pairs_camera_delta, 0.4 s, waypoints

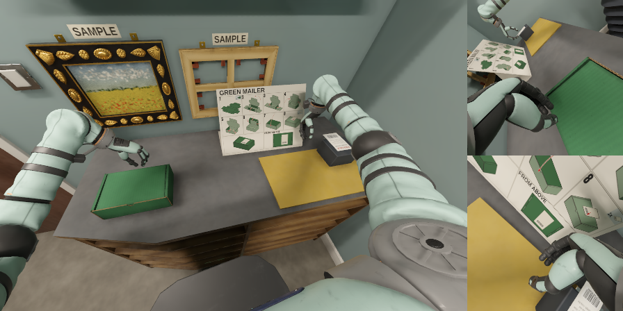R 321 -81 681, 9 99 14, -13 -13 98, 30, tips 13 18 104, 17 60 105, 4 61 105. L -339 29 557, -6 68 73, -95 20 -26, 9, tips 13 -29 104, 18 -50 105, 3 -50 105. Base. Head -18 44. Camera 568, 2 -67 -74

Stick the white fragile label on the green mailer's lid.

R: position x=+0 y=+0 z=+0 grip=-1 thumb thumb_x=+0 thumb_y=+0 thumb_z=+0 index index_x=+0 index_y=+0 index_z=+0 middle middle_x=+0 middle_y=+1 middle_z=+0 | L: position x=+0 y=+0 z=+0 rotation rx=+0.0 ry=+0.2 rz=-0.1 grip=+1 thumb thumb_x=+0 thumb_y=+0 thumb_z=+0 index index_x=+0 index_y=+0 index_z=+0 | base forward=-5 left=-112 turn_left=+2.5 | head pan=+0.3 tilt=+0.0
